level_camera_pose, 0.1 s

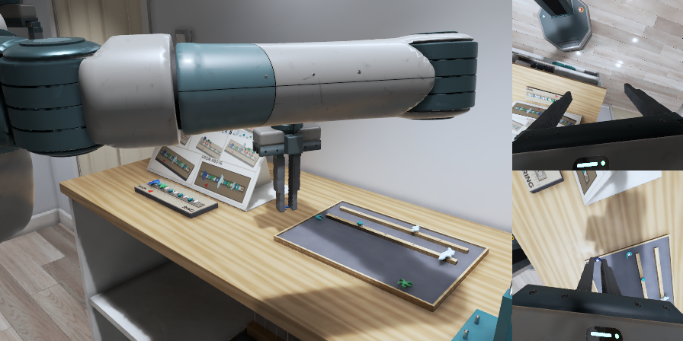R 59 388 855, 1 100 -1, 95 -1 32, 16. L -555 154 1053, 0 100 0, -94 0 34, 128. Base. Camera 456, 0 34 94, 100 1 0
R515597464501600499595499532016 L361538513500600500406500534128 B500500500

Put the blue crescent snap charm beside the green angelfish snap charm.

R500597473500600500593500536000
